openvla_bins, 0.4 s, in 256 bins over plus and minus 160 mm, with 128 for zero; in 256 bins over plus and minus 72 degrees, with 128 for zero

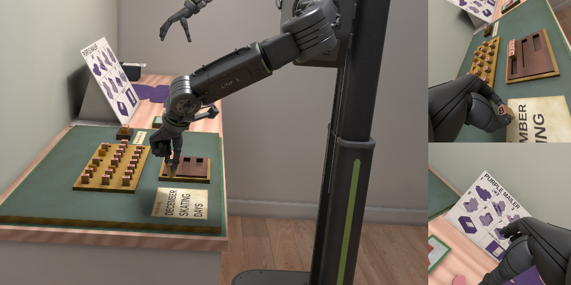R -139 -378 1983, -6 95 30, -100 -5 -2, 81, tips 13 -10 103, 18 89 104, 3 90 105, -11 90 102, -24 88 86. L -103 54 1307, 3 98 20, 57 15 -81, 6, tips 12 -26 104, 13 -51 106, 6 -37 55, -8 -34 50, -18 -33 45. Base. Camera 1343, 6 -95 -30

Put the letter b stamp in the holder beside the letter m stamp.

128 128 128 128 128 128 255 128 128 128 128 128 128 128 128 128 128 128 128 128 128 128 127 108 187 131 76 115 0 128 128 128 128 128 128 128 128 128 128 127 127 128 127 128 128 128 128
